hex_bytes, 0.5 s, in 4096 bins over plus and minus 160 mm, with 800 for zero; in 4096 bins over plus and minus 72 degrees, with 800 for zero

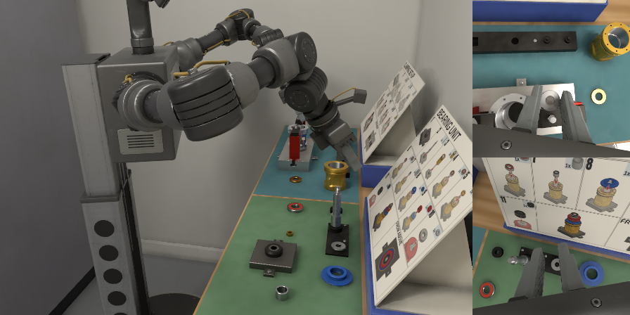R 245 364 847, 53 84 10, 19 0 -98, 19. L 226 424 1414, 42 87 -25, -50 0 -87, 23. Base. Camera 608, -1 37 93, 100 4 0

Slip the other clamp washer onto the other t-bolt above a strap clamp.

800800800800800800D4C76C8417CF800800800FFF800800800
